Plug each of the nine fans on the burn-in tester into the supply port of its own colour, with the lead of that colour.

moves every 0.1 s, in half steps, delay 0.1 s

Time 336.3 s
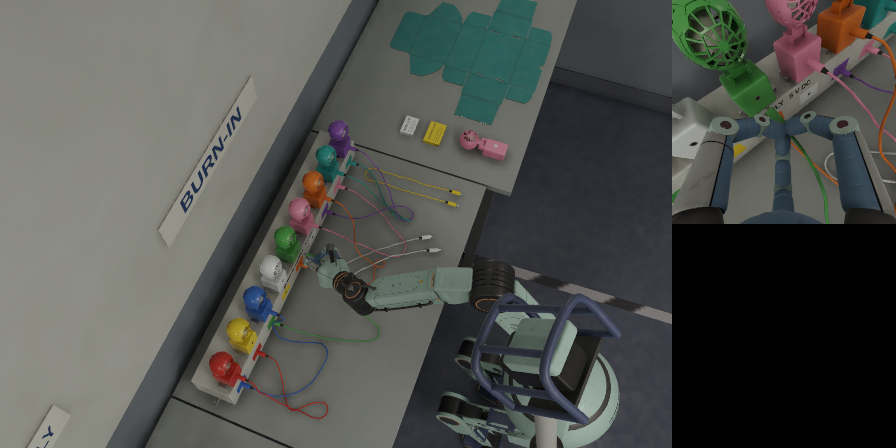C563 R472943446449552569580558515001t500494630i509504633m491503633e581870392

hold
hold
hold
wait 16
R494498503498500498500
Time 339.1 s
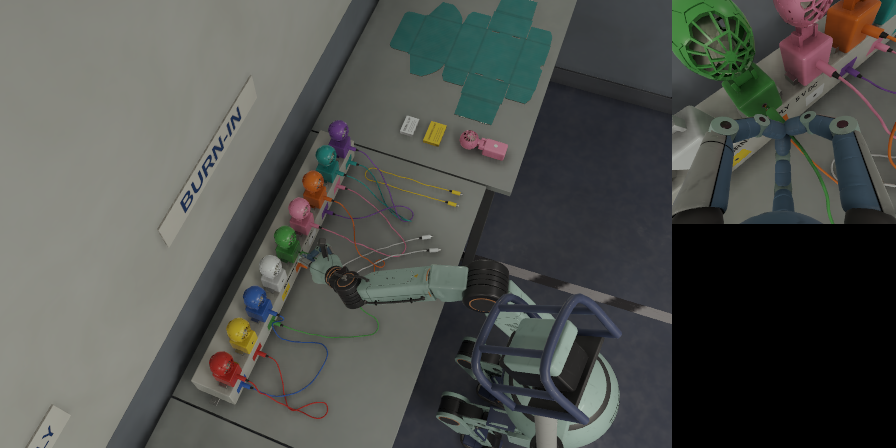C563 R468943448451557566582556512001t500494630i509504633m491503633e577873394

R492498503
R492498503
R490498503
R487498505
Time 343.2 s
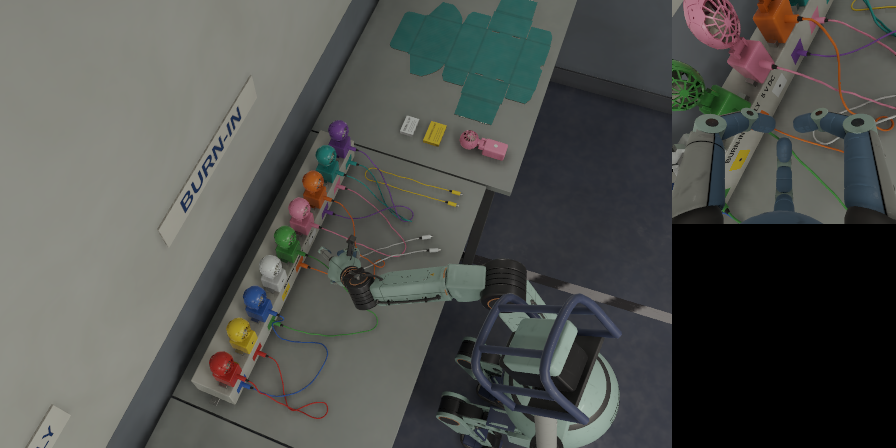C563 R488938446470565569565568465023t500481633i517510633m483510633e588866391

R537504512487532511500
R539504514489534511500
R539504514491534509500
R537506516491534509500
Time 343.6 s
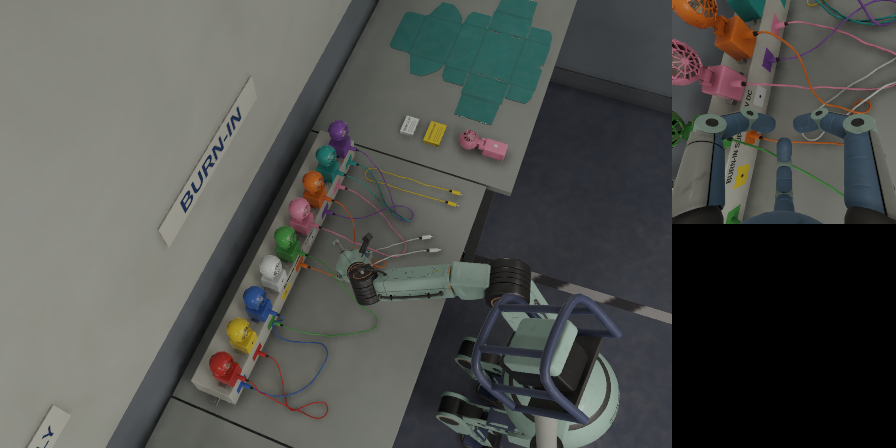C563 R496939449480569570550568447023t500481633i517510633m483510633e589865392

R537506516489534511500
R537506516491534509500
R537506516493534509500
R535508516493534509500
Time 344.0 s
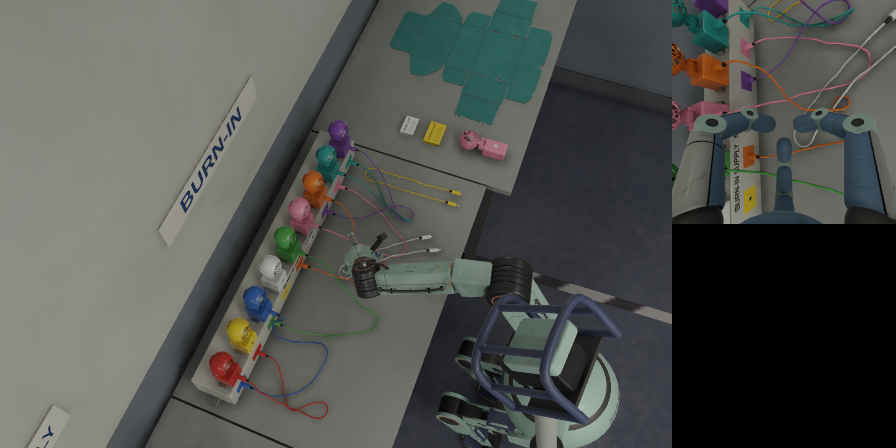C563 R505941453494573568527567431023t500481633i517510633m483510633e589865392

R535508516493536509500
R534508518493536507500
R532510517493536507500
R534510518495536508500
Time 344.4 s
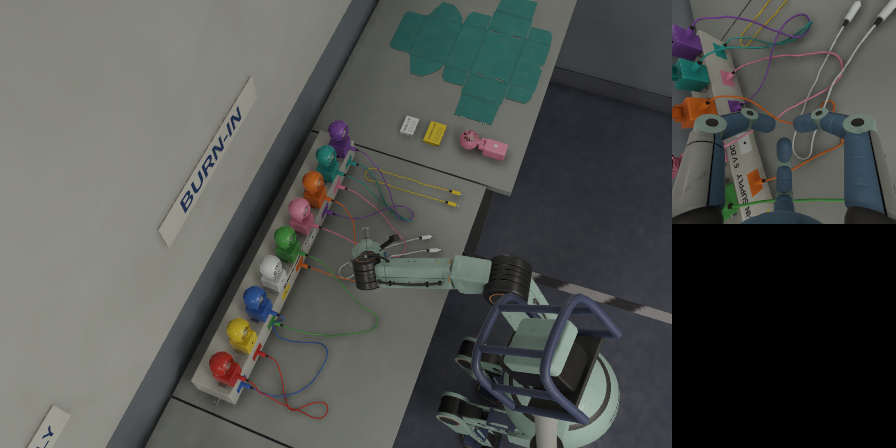C563 R512942456505576565506564424023t500481633i517510633m483510633e588866394

R534510518495536506500
R532510517495534506500
R532512517495536506500
R532512517497536506500
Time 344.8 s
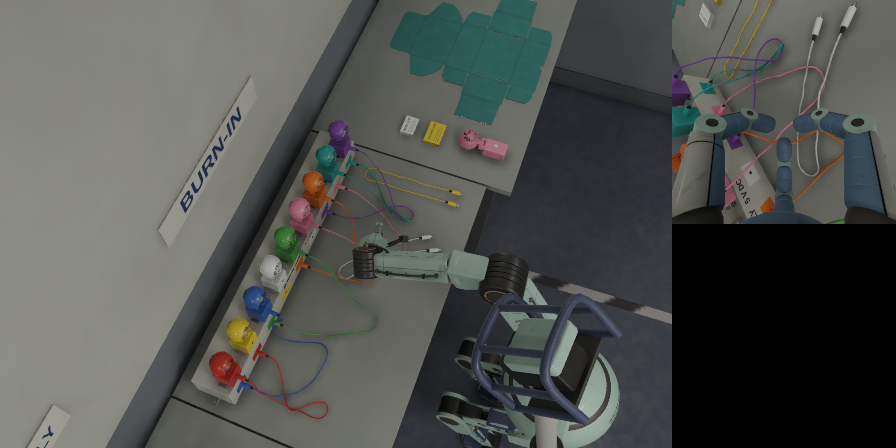C563 R521945460519579558479561424023t500481633i517510633m483510633e587867396

R532512517497536506500
R532512517497536506500
R530512519500536504500
R530512519500536502500
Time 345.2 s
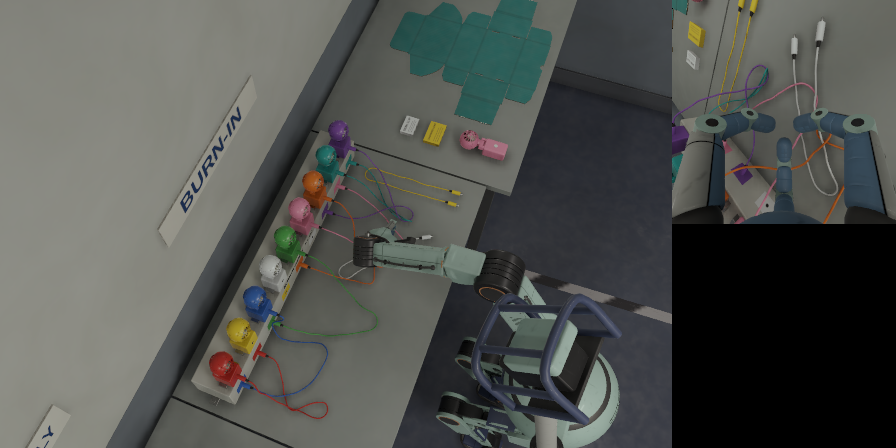C563 R527947463529581551459559430023t500481633i517510633m483510633e584869399

R530514517500536504500
R530514519500538504500
R530514519500536502500
R528518519500536502500
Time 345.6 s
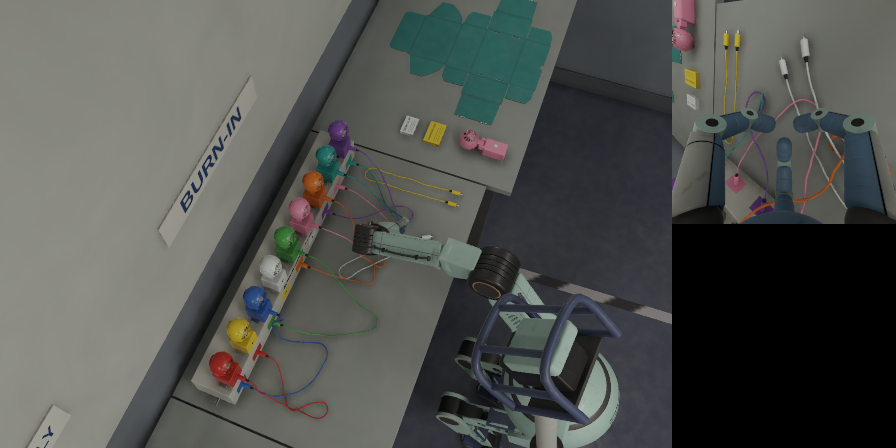C563 R534950467540582541440557445023t500481633i517510633m483510633e582872403

R530518519500536502500
R530518519500536500500
R528518519500538500500
R528520517500536498500
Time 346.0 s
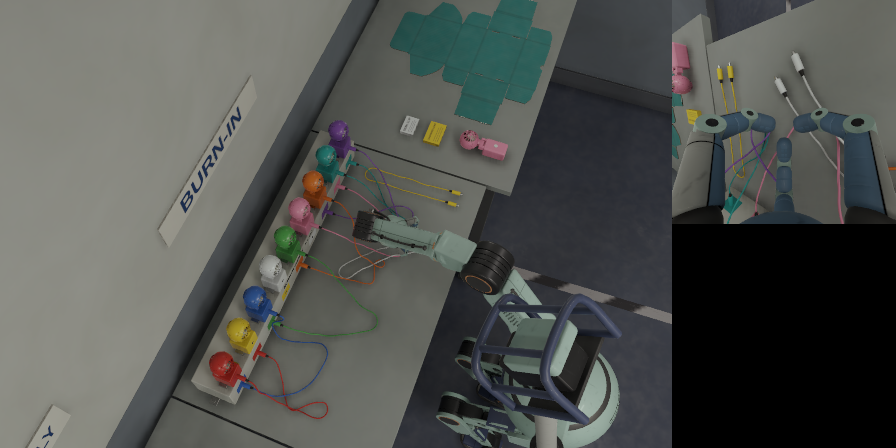C563 R541954471549582528426557463023t500481633i517510633m483510633e579876409

R528522517500536498500
R526524519500536498500
R524528519500534498500
R523538514498528496500
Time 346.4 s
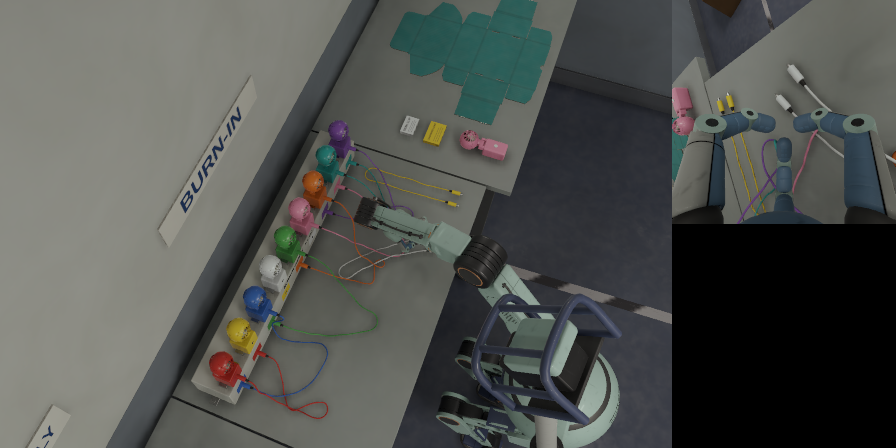C563 R547959474556582514420558484023t500481633i517510633m483510633e576880415

R519542512497520494500
R511528509497510494500
hold
hold
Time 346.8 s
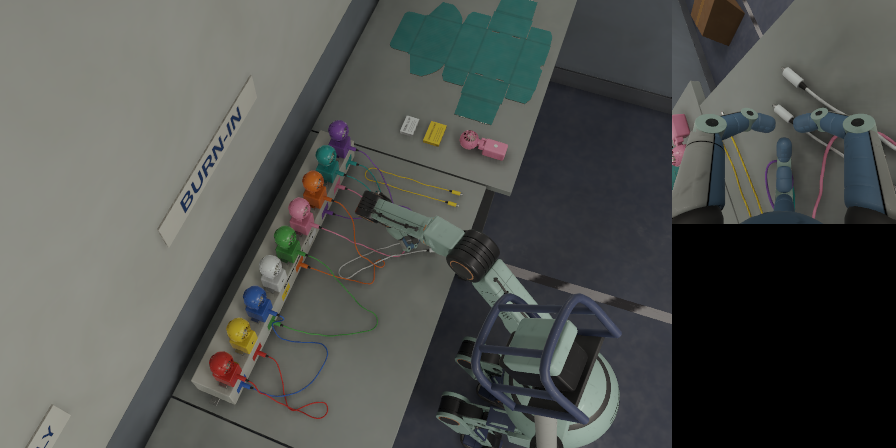C563 R550966476560580505421561493023t500481633i517510633m483510633e574885420

hold
hold
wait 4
R506512501500494500500
R512524499500490502500
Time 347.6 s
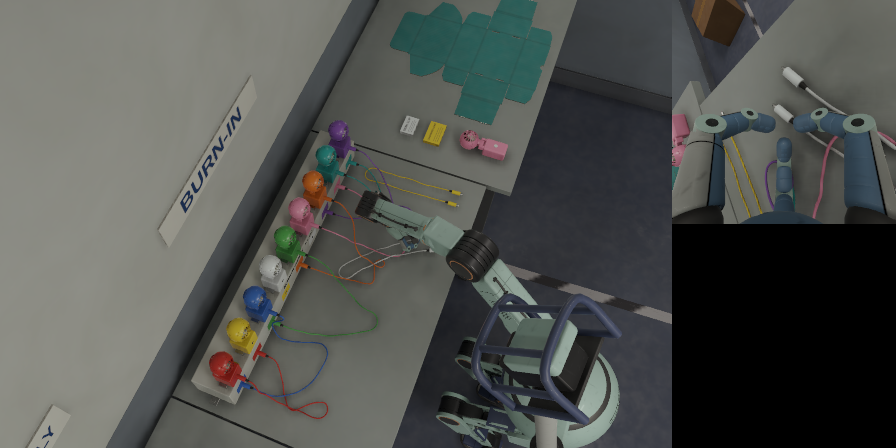C563 R551967476560580506421561492023t500481633i517510633m483510633e574884419

R512522501500492502500
R508516501t500505500i496497500m505497500
R504516500
R502514500t500505500i496497500
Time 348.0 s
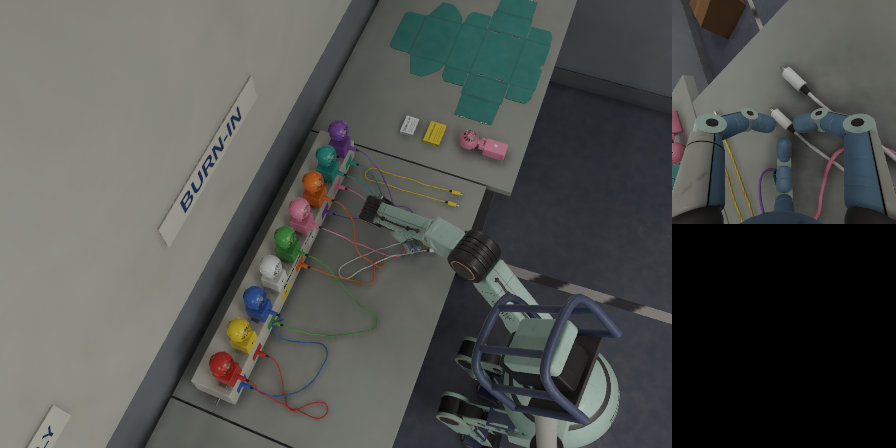C563 R553971476559580508421560489019t500483633i516509633m485509633e575884419

Rt500504500i496498500m505497500
Rt500504500i495498500m505497500
Rt500504500
Rt500499500i495498500m501500499
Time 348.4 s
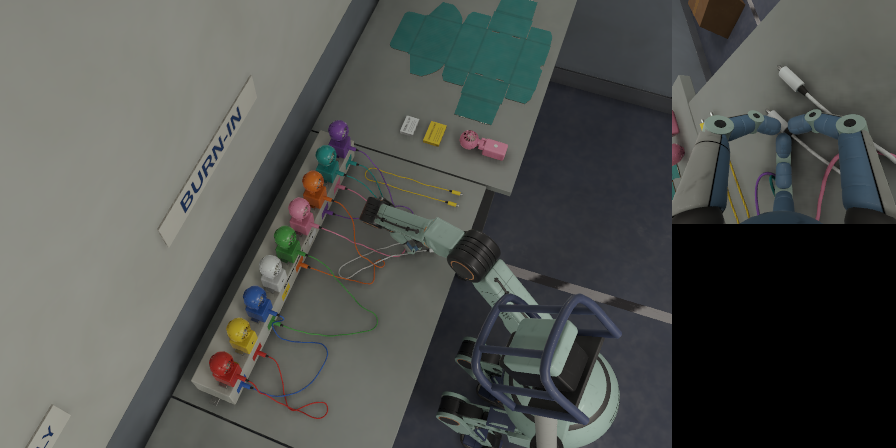C563 R553972476559580508421560489008t500488633i511506633m489506633e575884419

R500502500t500500499i499500499m502499498
Rt500503498i495497496m506497495
R500500500m506497497
R500498500i496498497
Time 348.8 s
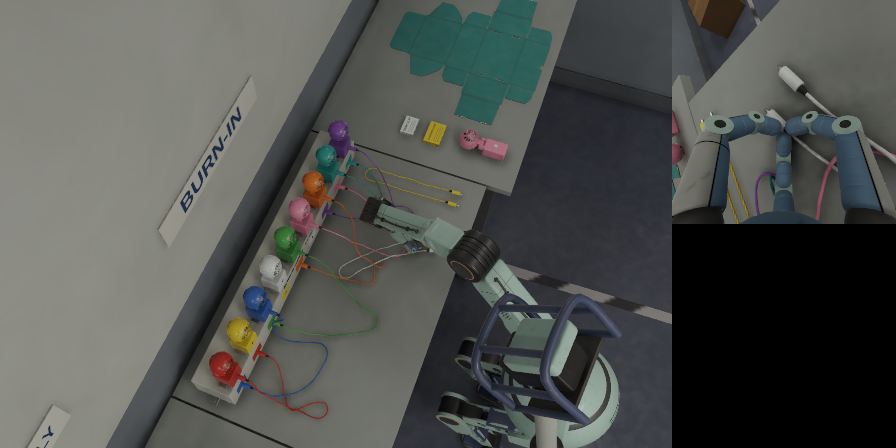C563 R553972476559580508421560489006t500489632i510505633m490505633e575884419

R500494500i495498496m506497496
R500490500i493497495m507497495
R500484500t500502499i492497494m507497494
R500478500m508496494
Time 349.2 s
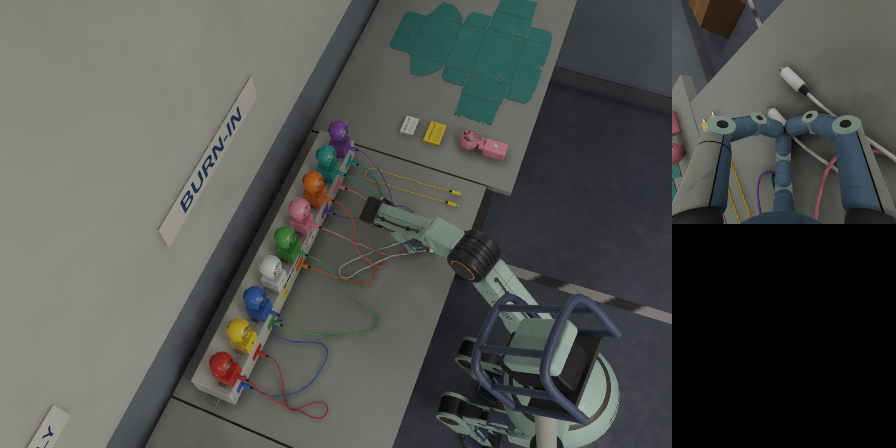C563 R553970476559580508421560489004t500491631i510505632m491504633e575883419

R500474500t500503499i491496494m509496494
R500472500t500504498m510496493
R500476500i490496494
R502484500t500505498i489496493m511495492
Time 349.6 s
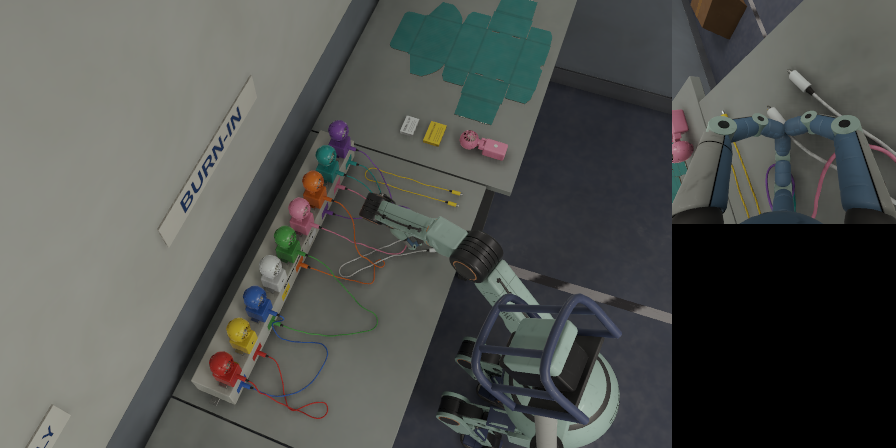C563 R553964476559580508421560489002t500492630i509504632m491503632e576882418

R500492500t500505497i489495491m512495491
Ri488495491m513494490
Rt500506497m514494490
Ri487494490
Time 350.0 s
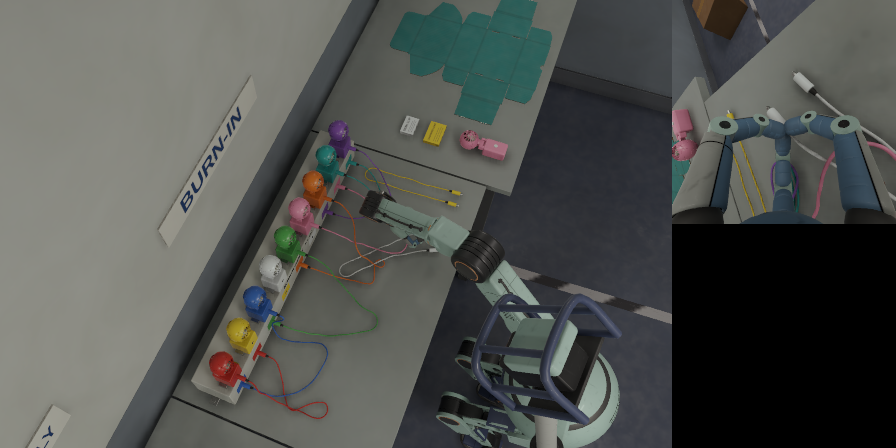C563 R553963476559580508421560489001t500493630i509504632m491503633e577881417

hold
hold
Rt500506496
Rm514493488
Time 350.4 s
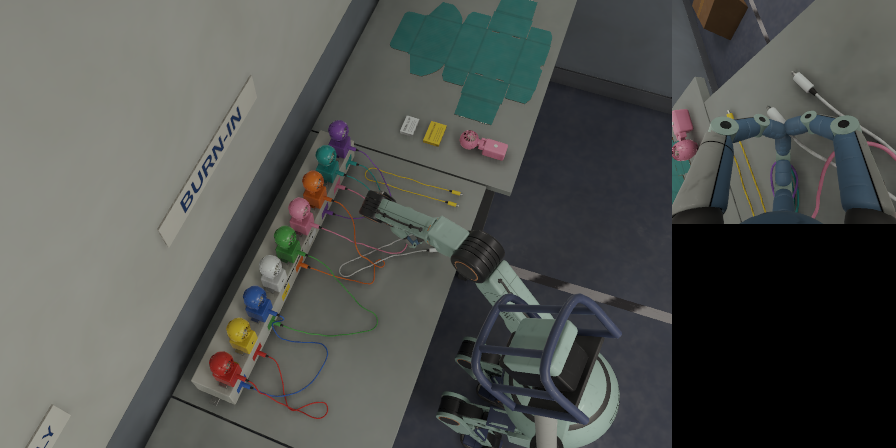C563 R553963476559580508421560489001t500494630i509504633m492504633e577881417

hold
hold
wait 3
R502470500506496503500
R502440500512492505500
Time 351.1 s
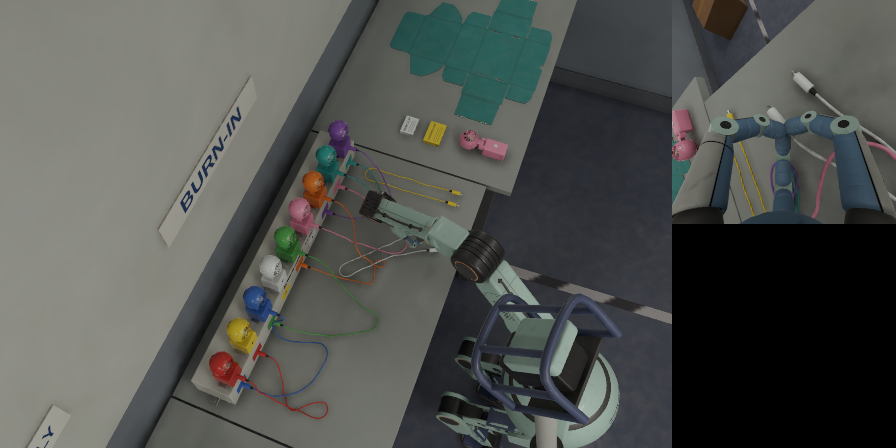C563 R553961477559580510420560489001t500494630i509504633m492504633e578880416

R502428498516482502500
R500434498517474496500
R500438500517470492500
R502446500517468490500
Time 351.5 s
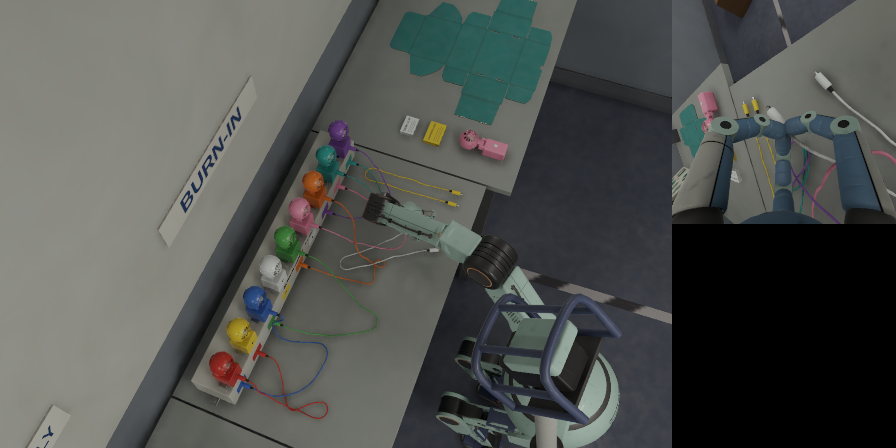C563 R553946477556577529424562483001t500494630i509504633m491504633e584872408

R502454500517468488500
R502458500516470485500
R502460502516470484500
R502464502516470484500
